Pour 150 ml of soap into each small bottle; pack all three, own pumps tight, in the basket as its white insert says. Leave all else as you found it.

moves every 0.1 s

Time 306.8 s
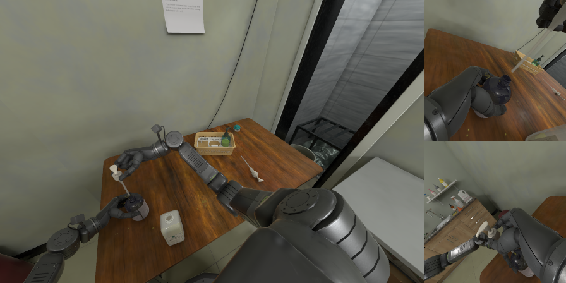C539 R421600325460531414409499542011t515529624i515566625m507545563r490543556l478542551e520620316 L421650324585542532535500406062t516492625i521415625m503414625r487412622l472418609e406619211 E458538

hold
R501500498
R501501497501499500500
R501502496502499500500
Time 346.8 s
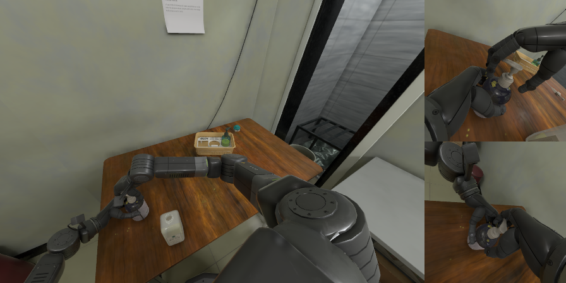C539 R425637324501600500401501511063t515508625i521586625m504585626r487586621l474585610e525601334 L425651324585543532535500406062t515492624i521416625m504414625r487413622l472417610e410619211 E458538

R500497501499450501500e500476514
R500498501500451501500l499502499
R499498501500451501500l500502499
R499499499499450500500
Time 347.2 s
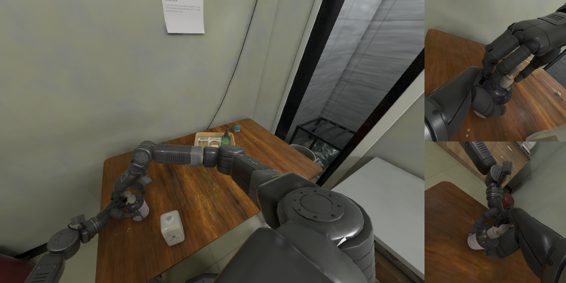C539 R425637324500600500416501446063t515508625i521586625m504585626r487586621l474583611e522593338 L425651324585543532535500406062t515492624i521416625m504414625r487413622l472417610e411620211 E458538

R499498500499448500500m500499500r500499500l499507498
R499498499499446501500t500506500i500494500m500494500r500494500l498502498
R498498499500446501500t500511500i500489500m500489500r500489500l498496498
R499498498500449501500t500508500i499496500m500498500r500494500l499495499
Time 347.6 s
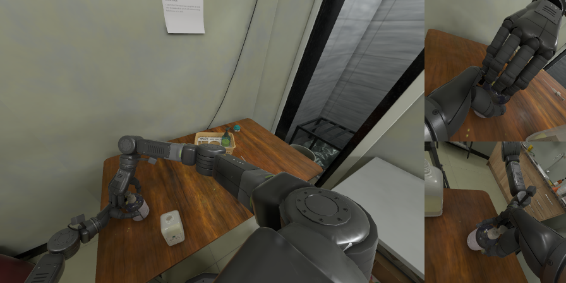C539 R420636324500600500474500403048t515515625i521578626m504578626r487579621l472581609e500587332 L421651324585542532535500406062t515492624i521416625m504414625r487413622l472417610e407619211 E458538

R500498499500454500500t502529494i499486498m500492498r500494500l500494499
R501499499500466500500t500501500i500496500m500497500l500498500
R500499500501480500500t500510498i500492499m500494499l500497500
R501499500501492500500t499489502i500503501m500500501
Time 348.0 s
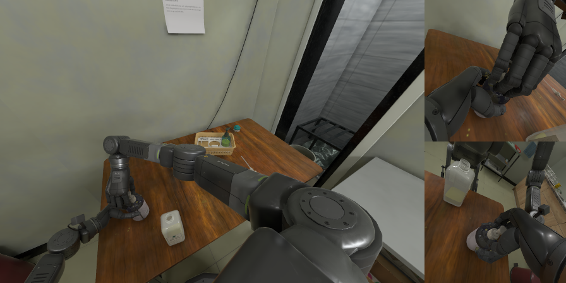C539 R420636324500600499515499401031t515526623i521571625m504573625r487575621l472578609e484580323 L421651324585542532535500406062t515492624i521416625m504414625r487412622l472417610e407619211 E458538

R501499500501497500500t499494501
hold
Rt500498500
hold
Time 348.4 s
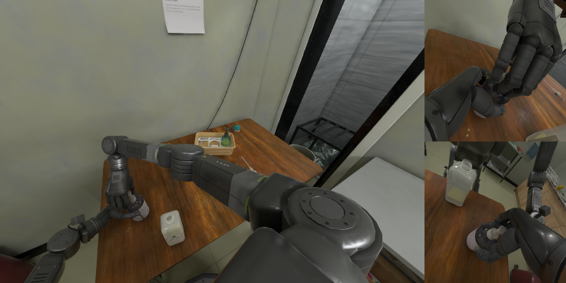C539 R419636324500600500516500401040t515520624i521574626m504574626r487575621l472577609e482580322 L421651324585542532535500406062t515492624i521416625m504414625r487412622l472417610e407619211 E458538

hold
R502499500
hold
hold
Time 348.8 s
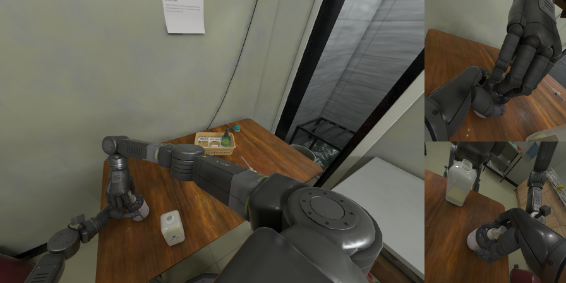C539 R420636324500600500516500401040t515520624i521574626m504574626r487575621l472577609e483580322 L421651324585542532535500406062t515492624i521416625m504414625r487413622l472417610e407619211 E458538

hold
R501499499500498500500t500506500i500494500m500494500r500495500l500494500
R500499499501496500500t500511500i500488500m500488500r500489500l500488500
Rt500512500i500488500m500487500r500488500l500488500
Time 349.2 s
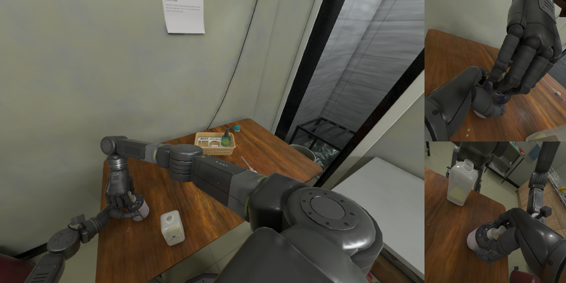C539 R419636324500600500520500402025t515527624i521568626m504566626r487568622l472569609e482579321 L421651324585542532535500406062t515492624i521416625m504414625r487412622l472417610e407619211 E458538

R501499499t501505499i500496499m500499499r500494500l500495500
Rt503522492i500488495m500498497r500498500
Rt506541478i499476490m501492495
Rt508550467i499469485m501486493
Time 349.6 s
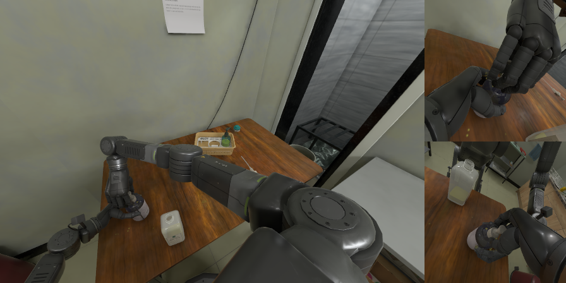C539 R419636324500600501520501402019t515533623i521568625m504565624r487564622l472566609e481579321 L421651324585542532535500406062t515492624i521416625m504414625r487412622l472417610e407619211 E458538

R501498499500502500500t508547469i499467485m501487494
R501498499500513500500t508548468i499463483m500483493r500496500l501496500
R502499499500526500500
R503499500500537500500m501483493e545519529
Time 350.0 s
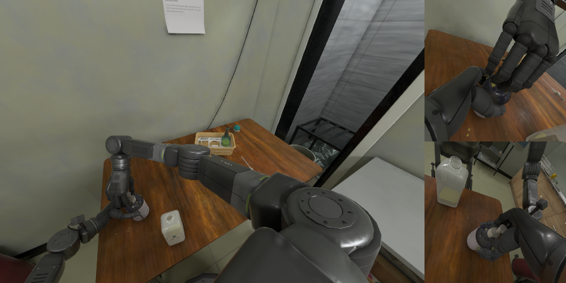C539 R420636324501600501497501400018t514534623i521568625m503564624r487560622l473563609e487582325 L421651324585542532535501406062t515492624i521416625m504414625r487412622l472417610e407619211 E458538

R503499500500543500500t509546470i499464484m502485494
R503499500500544500500t509543473i498466485
R502499499500540501500t509534484i499475491m501489496
R501498500500526501500t506512496i499492498m500495498
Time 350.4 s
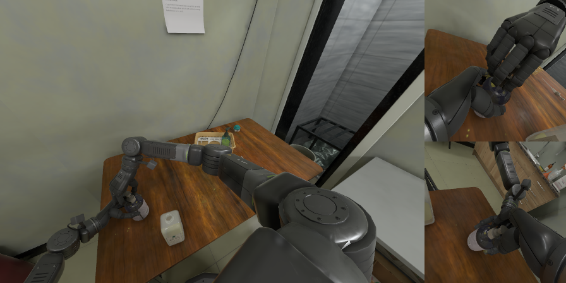C539 R420636323500600500444500417016t506534622i525565625m504566625r487560622l473562609e505589334 L421650324585542532535500406062t514492624i521416625m504414625r487412622l472417610e407619211 E458538

Rt505499500i497503500m499499499r500501500l500501500
Rt506498500i497504500m499500499r500502500l500502500
R500499500501501500500t506498501i498504500m500500499r500503500l500503500
Rt503499500i499503500m500501500r500503500l500503500
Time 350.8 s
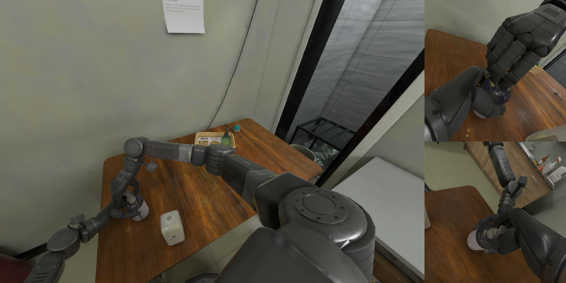C539 R420636324500600500440500420024t511530623i522570626m503567624r487562622l473564609e508590335 L421650324585542532535500406061t515492624i521416625m504414625r487412622l472417609e407619211 E458538

Rt502494501i499505500m500505500r500507500l500507500
Rt503488501i499508500m501511501r500512500l500512500
R501499499t503490502i500505500m501508501r500511500
Rt502494501i500501500m501503501
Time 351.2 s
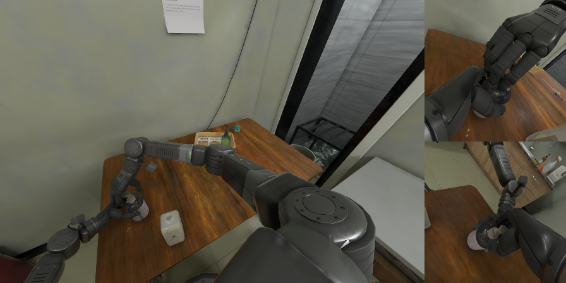C539 R420636324500600500440501420042t514520624i521577626m504577625r487574622l473576609e508590335 L421650324585542532535500406061t515492624i521416625m504414625r487412622l472417609e407619211 E458538

R501499499500498500500i500497500m500498500
R501499499500489500500
R500498499500479500500
R499498499500475500500
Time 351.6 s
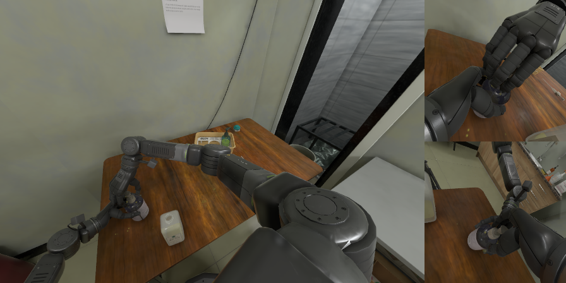C539 R424637324500600500456500410040t514519624i521574626m504574625r487575622l473577609e508590334 L426651324585543532535500406061t515492624i521416625m504414625r487412622l472417609e410619211 E458538

R499499499500477500500
R500499499500484500500
R501499499500491500500t501500500
hold
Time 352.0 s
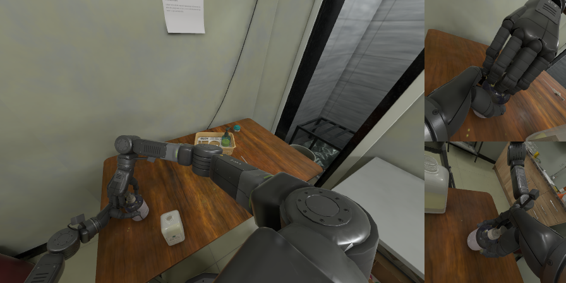C539 R420636324500600500475500403040t515519624i521574626m504574625r487575622l473577609e497586331 L421650324585542532535500406061t515492624i521416625m504414625r487412622l472417609e407619211 E458538

R501499500500499500500
hold
hold
hold
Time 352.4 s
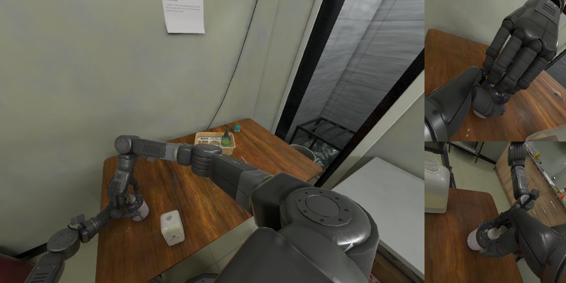C539 R420636324500600500475500403040t515519624i521574626m504574625r487575622l473577609e496586331 L421650324585542532535500406061t515492624i521416625m504414625r487412622l472417609e407619211 E458538

R499499499500498500500t500502500i500497500m500498500r500498500l500498500
R498499499500497500500t500508500i500491500m500492500r500492500l500492500
R498499499500497500500t500512500i500487500m500488500r500488500l500488500 Lt502472497i499516499l501501500
Rt500511500i500494500m500489500r500489500l500489500
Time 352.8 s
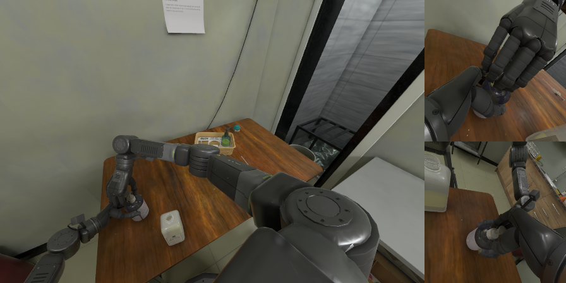C539 R419636323500600500478500402024t515527624i521566626m504565626r487566622l473567609e494586330 L421650324585542532535500406061t516491624i521416625m504414625r487412622l472417609e407619211 E458538

Rt500504500i500500499m500495500r500495500l500495500
Rt501510497i499491497m500499499r500495500l500495500
Rt503532486i499478492m501493496r500496500
Rt505540480i499472490m501490495
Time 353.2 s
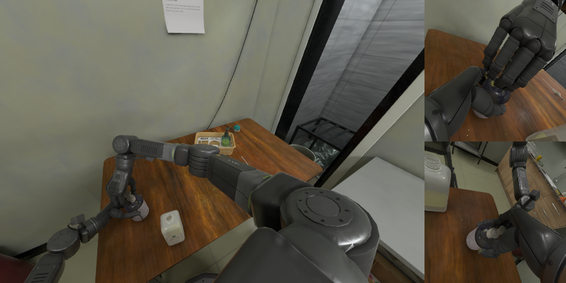C539 R419636324500600500478500402019t515531624i522566625m504563625r487559622l472561609e494585330 L421650324585542532535500406061t516491624i521416626m504414625r487413622l473417609e407619211 E458538

Rm500489495
R501498499500503500500t506540479i496469488m500488495r500499500l500499500
R502498499500518500500t507542476i493468486m500489495r500499500e520505511
R502498499501534500500t510536481i492472488m501491496
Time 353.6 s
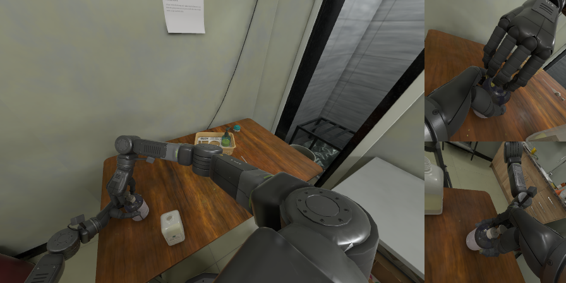C539 R419636324501600500463500407015t510533623i525566626m503561624r487558622l472560609e497586331 L421650324585542532535501406061t515492624i521417626m504415625r487413622l473417609e407619211 E458538

R503499500501544500500t511529487i494477491m501493497
R502498500500543501500t511523491i497480493m502495498
R501498500500529501500t512522492i498481494
R501498499t514521493
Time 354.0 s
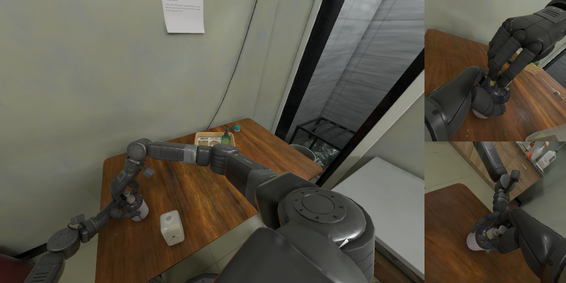C539 R423637324500600500425500434017t509532623i524566626m504564625r487558622l472560609e516592336 L426651324585542531534500406060t515491624i521417626m504415626r487412622l473417609e411619212 E458538

R500499499500497500500t514519493i496482494
R500499500500490500500t515518494m500493498
R500498500500489500500t515518494i496483494m500494498 Li499515498r501504499l499502500
R501498500501491500500t514524491i497480493m500493498
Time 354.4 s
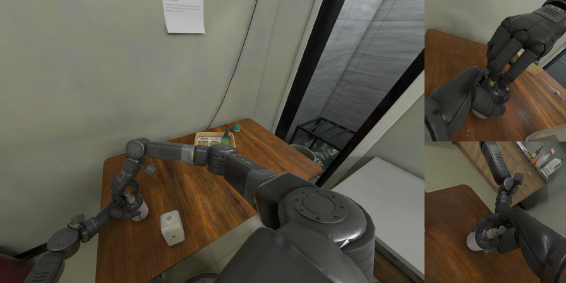C539 R419636323500600499433500425018t513531624i523566626m503562625r487558622l472560609e510591336 L421650324585542531534500406060t515491624i521417626m504415626r488413622l472417609e407619211 E458538

R501499500t513526490i497479493
Rt512527489i497478492
hold
Rt511525490i497479493
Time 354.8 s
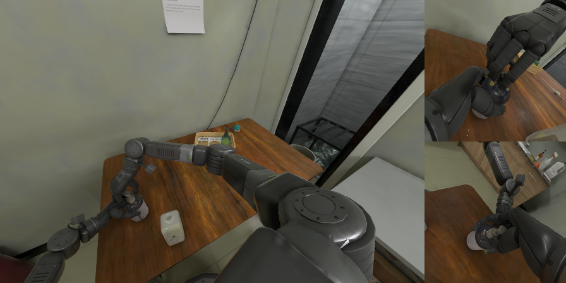C539 R419636323500600500436500423018t514531624i523566626m503562625r487558622l472560609e508590335 L421650324585542531534500406060t515491624i521417626m504415626r488413621l472417609e407619211 E458538

Rt511524491
Rt512523491m501495498 Lt502478497i500512499m500507499l500502500
Ri496480493 Lt501491500i500504500m500503500r500501500l500501500
Rt512522492 Lt500501500i500499500m500499500r500499500l500499500
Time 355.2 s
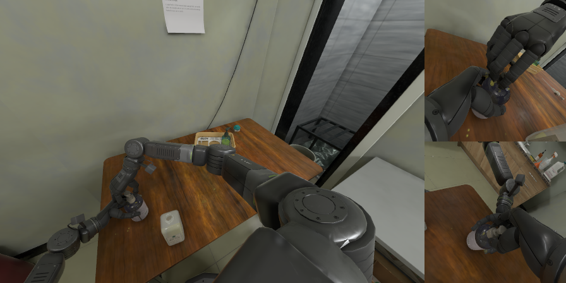C539 R419636323500600500436500423018t515531624i522566626m503562625r487558622l472560609e508590335 L421650324585542531534500406061t515492624i521417626m504415626r488412621l472417609e407619211 E458538

Lt500501500l500498500
Lt500501500i500498500m500498500r500498500
Rt505524491i499478492m501497499 Lt500501500i500498500m500498500r500497500l500498500
R501499499500500500500t500524491i500477492m501499500 Lt500503500i500494500m500495500r500495500l500495500
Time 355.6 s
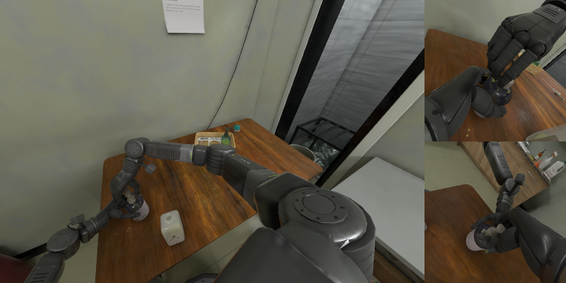C539 R419636324500600500435500424016t524531624i520567626m503558623r487558622l472560609e509590335 L421650324585542532535500406068t515496624i521414626m504412626r488410621l472414609e407619211 E458538

Lt500509500i500489500m500489499r500490500l500491498
Rt496522492m501502500 Lt501515499i500485500m500486500r500489500l500488496
Rt495515495i498482494m501504501 Lt501514498i500488499m500486499r500488500l500487494
Lt500508499i500491498m500491500
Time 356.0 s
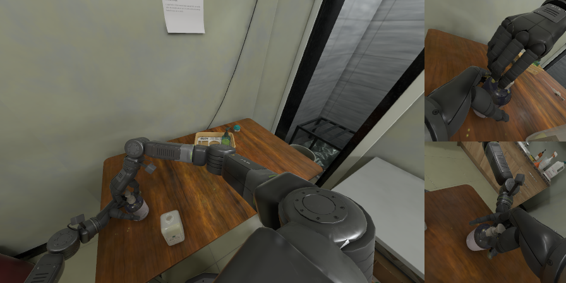C539 R419636324500600500435500424018t521531624i521568626m504560624r487558622l472560609e509590335 L421651324585542532535500406096t515511623i521398626m504396625r488396622l472399604e407619211 E458538

Rt497516495i498479494m500502501 Lm500496500l500494497
Rt498519493i499478493m501500500 Ll500498499
Rt499522492i499477492m501499499 Lr500499500l500499500
Rt499522492
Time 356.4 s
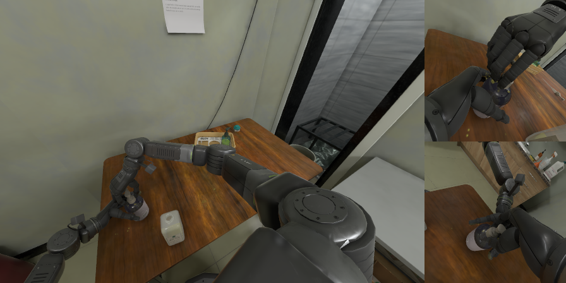C539 R419636324500600500435500424018t519531624i521567627m504561624r487558622l472560609e509590335 L421650324585542532535500406096t515512623i521397625m504394625r488393622l472396602e407619211 E458538

Rt499522492
Rt499524491i498476491m501498499
hold
hold
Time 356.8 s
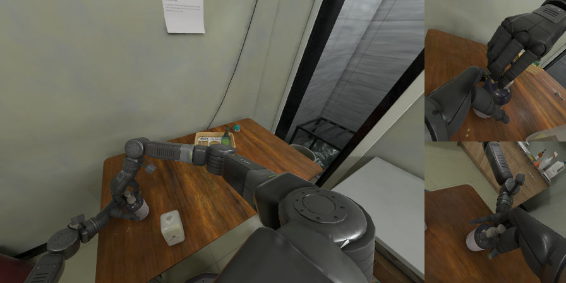C539 R419636324500600500435500424018t518531624i520567626m504561624r487558622l472560609e509590335 L421650324585542532535500406096t515512623i521397625m504394625r488393622l473397603e407619211 E458538

hold
hold
Rt499524491i500477492 L500498499
L499498499
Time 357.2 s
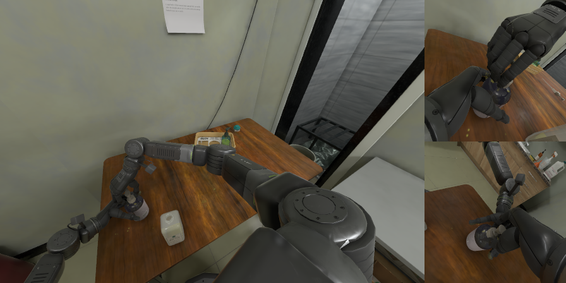C539 R419636324500600500435500424019t517530624i520567626m504562624r487558622l472560609e509590335 L421650324585542532535500406096t515512623i521397625m504394625r488393622l473397603e407619211 E458538

R500498499 L494496497
L489493495
R501494499 L482490493
R501490499 L477487491
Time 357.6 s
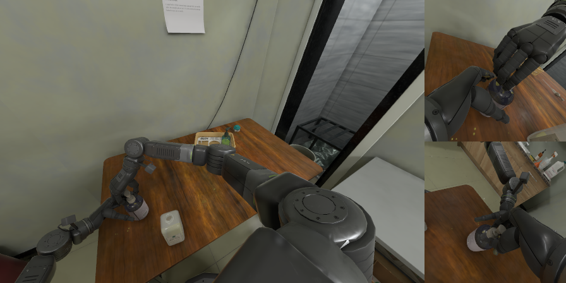C539 R419635323500600500435500424019t516531624i520567626m504562625r487558622l472560609e509590335 L416648322585542532535500406096t515512623i521397625m504394625r488393622l473397603e405618210 E458538

R502485501500501500500t501525490m500495499 L474486489
R504482504500503500500t500523491m500496499 L473485489
R509478511500506500500t501525491m501495499e512489510 L474486490
R514478517500510500500t501528489i500475491m501494498e519489512 L478487492
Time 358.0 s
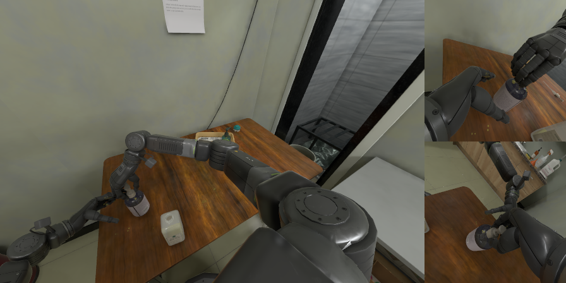C539 R421628327500600500431500427019t515531624i520567626m504562625r487558622l472560609e511587338 L405643318585542532535500406096t515512623i521397625m504394625r488393622l473397603e401614208 E458538

R520479525500514500500t502531487i500474490m501493498e527490513 L485491494
R524481530500517500500 L490492496
R527481533500519500500t504529488 L496496497
R527482533500519500500t507527489i496477491m501492496
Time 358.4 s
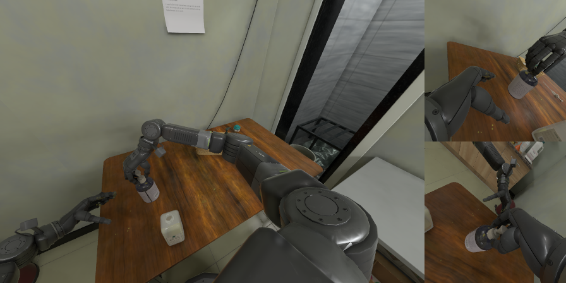C539 R431621339500600500416500446018t510531623i524564626m504564626r487558622l472560609e523584343 L401640316585542532535500406096t515512623i521397625m504394626r488393622l473397603e399613207 E458538

R528482534500520500500t509524491i496480492
R528484534500519500500t509522492i496481493m500493497
R528485535500519500500t509522492
R527487535500519500500t508525491i497479492
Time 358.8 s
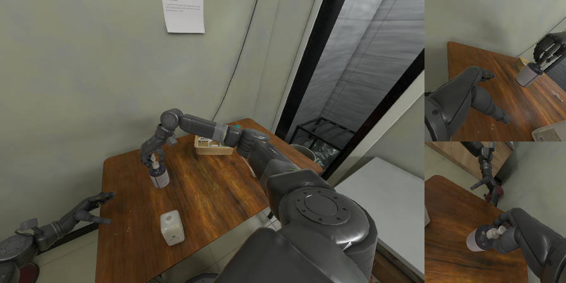C539 R441615353500600500405500470019t514530624i523565626m504562625r487558622l472560609e536581345 L401640316585542532535500406096t515512623i521397625m504394626r488393622l473397603e399613207 E458538

R528489536500519500500
R527492534501517500500e526491501
R519495522501511500500e517492501
R508496509500505500500m501496499
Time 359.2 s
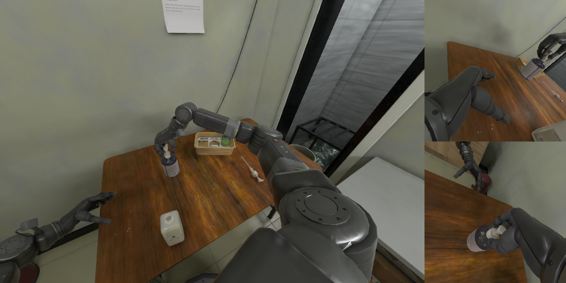C539 R455614365500600500400500490019t515530624i523565626m504562625r487558622l472560609e551579346 L405641317585542532535500406096t515512623i521397625m504394625r488393622l473397603e402613207 E458538

hold
hold
Rt505524491i497480492
hold
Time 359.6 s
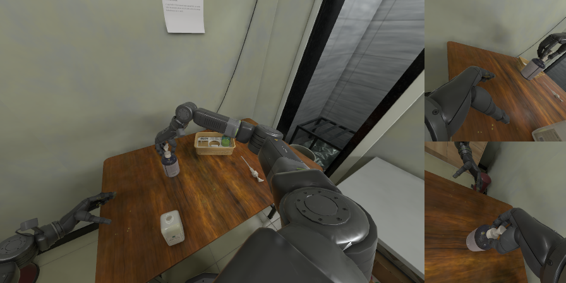C539 R450613365500600500400500491019t516530624i522565626m504562625r487558622l472560609e547578346 L401640316585542532535500406096t515512623i521397625m504394626r488393622l473397603e399613207 E458538

Rt505523492i497480493
R500498498t504525491i498479492
Rt503527490i498478492
hold
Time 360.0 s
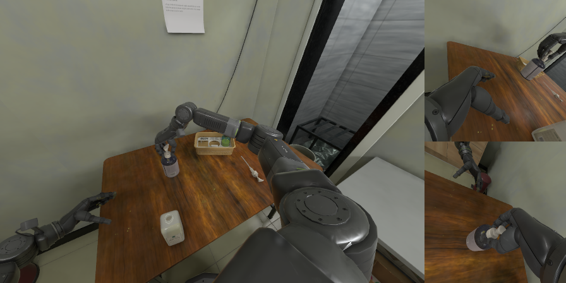C539 R455614365500600500400500491019t517529624i521566626m504561625r487558622l472560609e551578346 L405641317585542532535500406096t515512623i521397625m504394626r488393622l473397603e402613207 E458538

R500498498
Rt502526490
hold
R501498500
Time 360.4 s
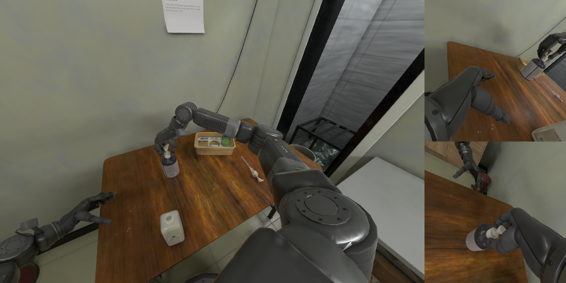C539 R455614365500600500400500491019t517530624i520566626m504561625r487558622l472560609e551578346 L405641317585542532535500406096t515512623i521397625m504394626r488393622l473397603e403613207 E458538

R509497511500506500500t501525491i500478493m500497499
R520495525500513500500
R528493535500517500500
R530493537501518500500t502522492i498480492
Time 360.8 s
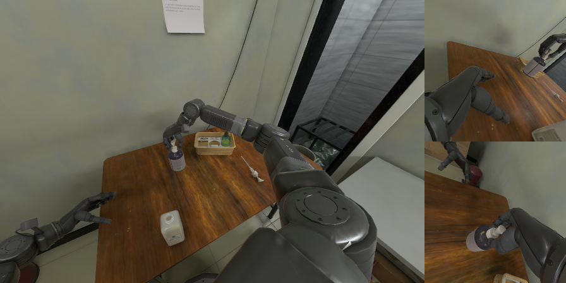C539 R458611375500600500400500508019t516530624i522566627m504562625r487558622l472560609e551577346 L401640316585542532535500406096t515512623i521397625m504394626r488393622l473397603e399613207 E458538

R529493536501518500500t502520493i498481493m501498499
R529493536500518500500t502519494
R528492536500518500500t502521493i499480493m501497499
R528492536500518500500t503525491i498478492m501496498
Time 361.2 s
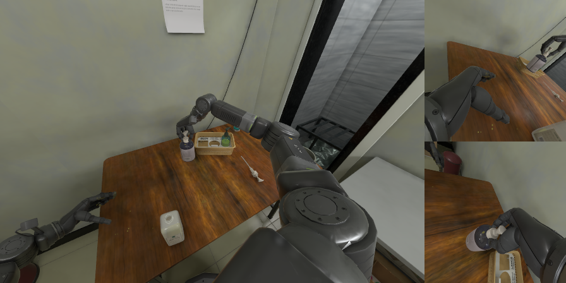C539 R474610390500600500406500533020t516530624i522566626m504562625r487558622l472560609e562575345 L405641317585542532535500406096t515512623i521397625m504394626r488393622l473397603e402613207 E458538

R528493536501518500500t503526490 L500499499
R529493536501518500500t503528489i499477491m500495498e508491500
R529494536501519500500t503530488i500475491
R528495535500519500500t503531487i499475490m500495498
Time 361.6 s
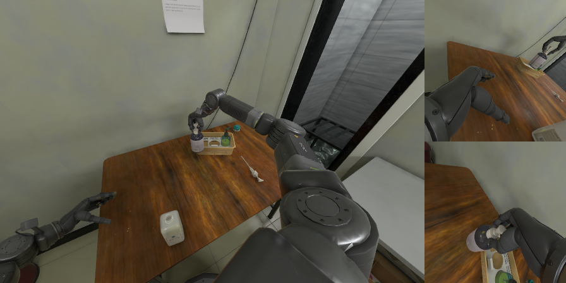C539 R485608406499600500417499556019t516530624i522566626m504562625r487558622l472560609e566572344 L405641317585542531535500406096t515512623i521397625m504394626r488393622l473397603e402613207 E458538

R527498534500519500500
R527500534501519500500t503529488
R526503533501519499500i501476491
R526505533501519499500
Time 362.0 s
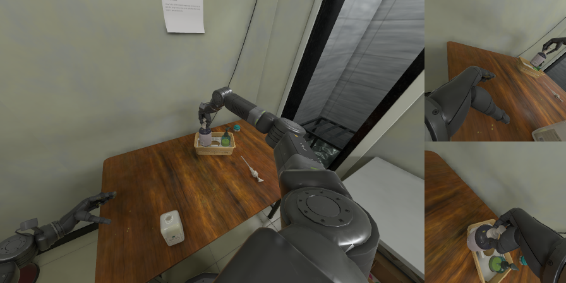C539 R496610420500600500435500576019t517530624i519566626m504562625r487558622l472560609e565571345 L405641317585542532535500406096t515512623i521397625m504394626r488393622l473397603e402613207 E458538

R526505532500519500500t501528489
R526505532501519500500
R524504530501518500500
R520504526501516500500t501526490m501496499
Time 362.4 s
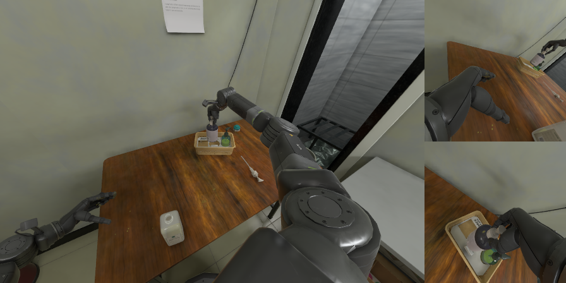C539 R506613433499600500456500590019t516530624i519566626m504562625r487558622l472560609e561571346 L405641317585542532535500406096t515512623i521397625m504394626r488393622l473397603e402613207 E458538

R514502518500511500500t500526490
R509500511501507499500i501477491
R505498505501504499500t501525490
R503498501t501524491i500478492
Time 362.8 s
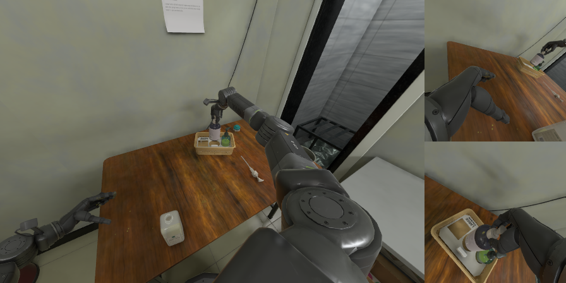C539 R510614438500600500465500594019t513530624i522565626m504563626r487558622l472560609e557571346 L405641316585542531535500406096t515512623i521397625m504394626r488393622l473397603e402613207 E458538

R501498499500501500500
hold
Rt505524491
hold
